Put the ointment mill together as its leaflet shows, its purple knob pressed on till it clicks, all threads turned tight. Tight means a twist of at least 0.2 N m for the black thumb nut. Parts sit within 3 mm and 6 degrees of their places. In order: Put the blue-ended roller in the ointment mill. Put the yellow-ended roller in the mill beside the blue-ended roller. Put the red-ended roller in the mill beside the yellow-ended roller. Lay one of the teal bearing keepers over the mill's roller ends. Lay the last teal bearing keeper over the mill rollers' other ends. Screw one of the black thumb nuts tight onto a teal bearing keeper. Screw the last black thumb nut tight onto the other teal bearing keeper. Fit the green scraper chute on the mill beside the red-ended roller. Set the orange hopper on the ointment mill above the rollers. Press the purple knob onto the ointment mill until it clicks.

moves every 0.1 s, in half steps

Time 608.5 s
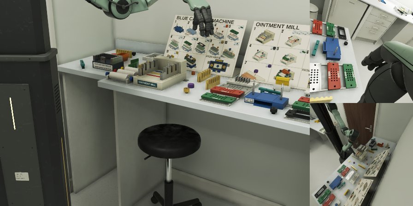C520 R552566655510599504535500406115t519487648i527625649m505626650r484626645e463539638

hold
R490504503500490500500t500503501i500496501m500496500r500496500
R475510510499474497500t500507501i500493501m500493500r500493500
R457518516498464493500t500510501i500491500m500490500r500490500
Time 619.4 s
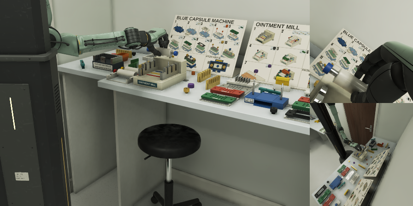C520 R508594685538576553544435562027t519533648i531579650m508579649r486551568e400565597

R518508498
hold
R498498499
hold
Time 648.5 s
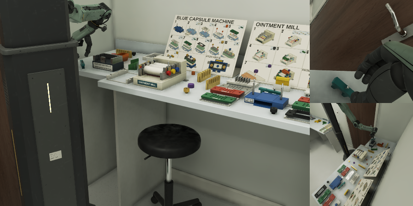C520 R402616752493597523404500473028t519533649i531579650m508580650r486549579e398543675

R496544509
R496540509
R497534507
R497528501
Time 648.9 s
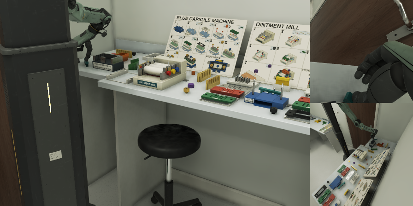C520 R402622754494597524404501473025t516536647i531579650m508580650r486549579e399539680

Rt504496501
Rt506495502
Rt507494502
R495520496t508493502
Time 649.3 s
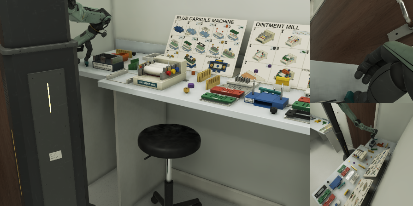C520 R402622754495597525404502473024t515537647i531579650m508580650r486549579e399540679

R497504492t509492503
R500484489494502504500t509492503
R503460493496512505500t507493502
R502436494499522504500t498501500
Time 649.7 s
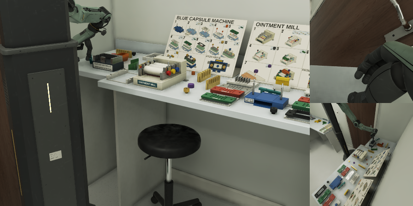C520 R402620753494597523403501475032t524529650i531579650m508580650r486549579e398543676

R501436492498534506500t496503499
R500444494499552508500t496504499
R501454498499566508500
R501460498501570509500
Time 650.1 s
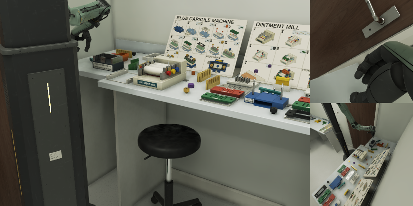C520 R403606752499597524401496513029t520532649i531579650m508580650r486549579e395551664

R503462499503568510500
R503460497503566510500
R506458496503560508500
R510462495504548506500
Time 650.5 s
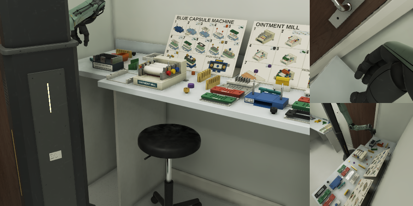C520 R404597752504597524419489558028t520532649i531579650m508580650r486549579e388558650

R510472495504530506500
R505488498501514503500
hold
hold
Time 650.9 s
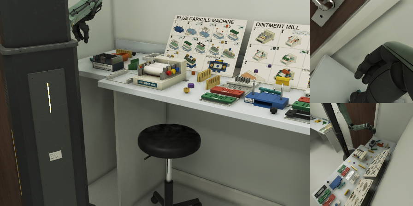C520 R406594751506597525429487569028t520532649i531579650m508580650r486549579e387560647

hold
Rt499499500i499503501m500499500
Rt499490502i498514503m499491495
Rt499475503i496527503m498478474
Rt500462499i491537498m499476455
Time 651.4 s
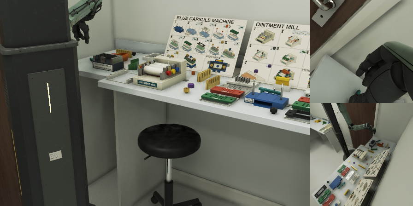C520 R405594751506597525429487569042t519521651i529595653m506567640r486549579e387560647

Rt501470497m502484455
Rt501479496i494517496m501496470
Ri497507498m500500486
Rm500500494
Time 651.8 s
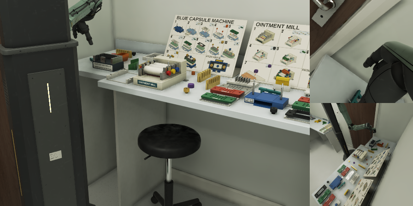C520 R405594751506597525429487569082t520488648i520625649m508553592r486549579e387560647

hold
R491500507501504498500t500503501i500497501
R472502522504512495500t500506502i500494502m500500499
R456512541505520487500t500501500i500499500
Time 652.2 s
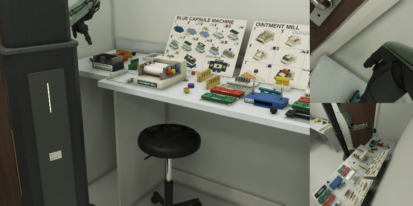C520 R403594754508596525431487572079t520489648i520622649m508552590r486549579e385560646

R445526558507528477500t500503501i500497501
R454542568512530470500t500499500i500501500
R477560566514526465500m500500501
R500572556515522461500i500503499
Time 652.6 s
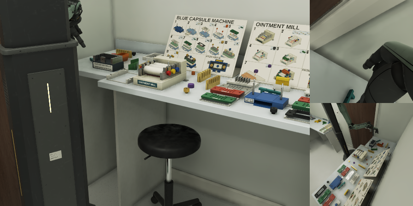C520 R396603767533591526446495584077t520490649i520620650m508552589r486549579e377561646

R519572546515518461500
R528566534513514466500
R525552525511508478500
R518536515506502490500
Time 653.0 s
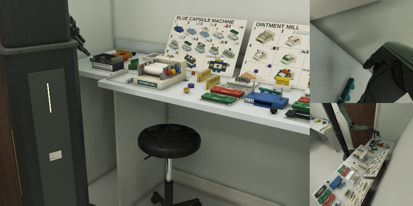C520 R402616776556578528455500589077t520490648i520620650m508552590r486549579e375560649

R510516506
R504504500501500498500
hold
hold
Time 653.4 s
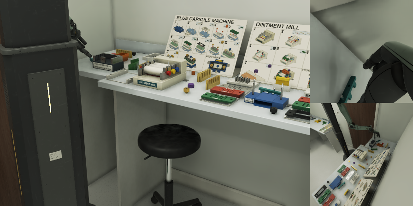C520 R403618776558576529455500589077t520490648i520620650m508552590r486549579e375560650

R510514506
R521528512500502500500
R527534515
R527536515
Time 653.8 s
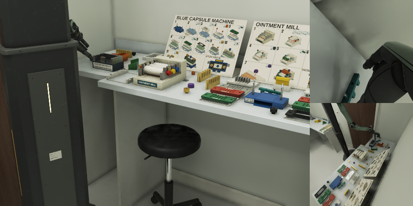C520 R407623778558576528456500590077t520490648i520620650m508552590r486549579e377559654

R525534512
R520526510
R511514504
hold
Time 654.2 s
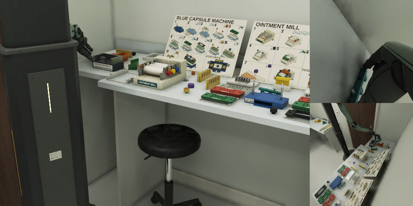C520 R411629781558576529456500590077t520490648i520620650m508552590r486549579e379557658

hold
hold
Rt500505500i500499500
Rt500506500i500497500
Rt500506500
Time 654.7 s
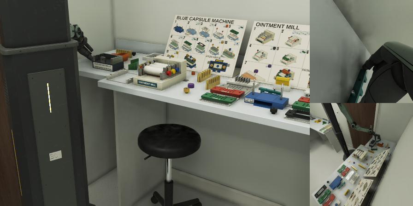C520 R411629780558576528456500590072t519493648i520615651m508552590r486549579e379557658

Rt501504501i500503499
Rt501511503i500497501m500500497r500500498
Rt501518503i500490502m500499496r500500496
Rt502520503i500487502
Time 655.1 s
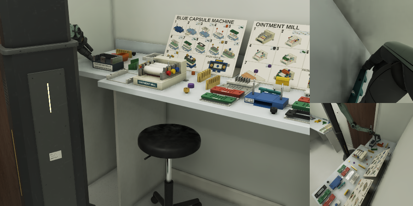C520 R411629780558576528456500590069t518495649i520615651m508552587r486549577e379557658

Ri500486502m500500496r500500497
Rm500500496r500500497
Ri501485502m500500496r500501497
Rm500500496r500501497
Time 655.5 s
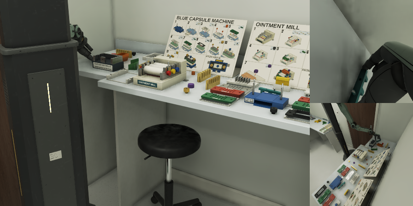C520 R411629780558576528456500590068t519497649i520615651m508552583r486549573e379557658

R500486500t500516502m501500496r500501497
R500464500
R498452499505506504500i500485502m500501497r500501497
R497456497515516510500
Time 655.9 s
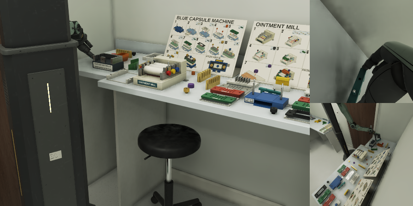C520 R411623780557577529457498590068t519497650i520615651m508552578r486550570e378558656

R495466492521524517500
R495478492524528520500m500501498r500501499
R495486492526530523500
R493488491527528525500
